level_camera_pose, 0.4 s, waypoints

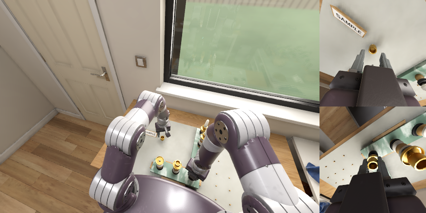R 176 751 197, 0 100 0, -79 0 61, 29. L 19 817 479, 0 100 -1, 99 0 16, 46. Base. Camera 904, 0 74 67, 100 0 0
R544688299500600500421500561029 L505704370500600499599500516046 B500500500

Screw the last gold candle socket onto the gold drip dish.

R544688299500600500422500562001 B501500500
